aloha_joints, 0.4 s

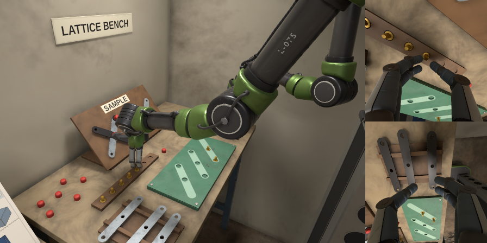R joints 34 -18 111 25 -62 139, 371 -370 119, -1 0 -100, -100 -2 1, 34, tips 0 -26 145, 12 25 146, -12 25 146. L joints -5 18 58 40 -60 104, 583 116 37, 0 -1 -100, 43 -90 1, 14, tips 0 16 145, 12 -15 147, -12 -15 147. Torso joints 816. Base. Camera 119 702 613, 39 -79 -47, -88 -46 5
[-0.081, 0.311, 1.014, 0.706, -1.052, 1.820, 0.11, 0.000, 0.016, 0.145, 0.012, -0.015, 0.147, -0.012, -0.015, 0.147, 0.598, -0.306, 1.946, 0.431, -1.089, 2.427, 0.27, 0.000, -0.026, 0.145, 0.012, 0.025, 0.146, -0.012, 0.025, 0.146, 0.816, 0.000, 0.000, 0.000]

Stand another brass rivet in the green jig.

[-0.082, 0.332, 0.937, 0.727, -1.009, 1.779, 0.06, 0.000, 0.012, 0.145, 0.012, -0.010, 0.147, -0.012, -0.011, 0.147, 0.598, -0.305, 1.945, 0.431, -1.089, 2.428, 0.27, 0.000, -0.026, 0.145, 0.012, 0.025, 0.146, -0.012, 0.025, 0.146, 0.816, 0.000, 0.000, 0.000]
